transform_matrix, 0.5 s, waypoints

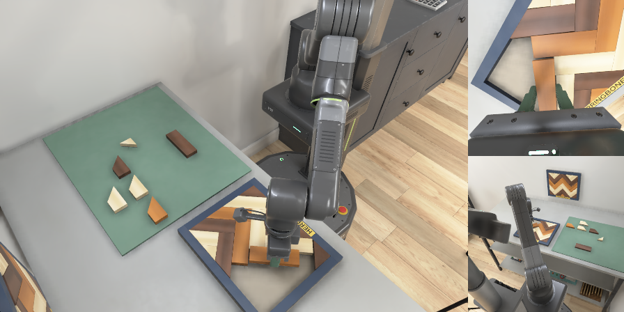R 556 352 54, 0 0 -100, -70 -72 0, 38. Base. Camera 889 605 855, -42 -52 -74, -78 63 0
matrix: 0.715 -0.699 0.003 0.556 -0.699 -0.715 -0.001 0.352 0.003 -0.002 -1.000 0.054; gripper: 0.038
base: 0.000 0.000 0.000

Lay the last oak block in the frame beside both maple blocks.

matrix: 0.722 -0.692 0.002 0.557 -0.692 -0.722 -0.002 0.347 0.003 0.000 -1.000 0.044; gripper: 0.029
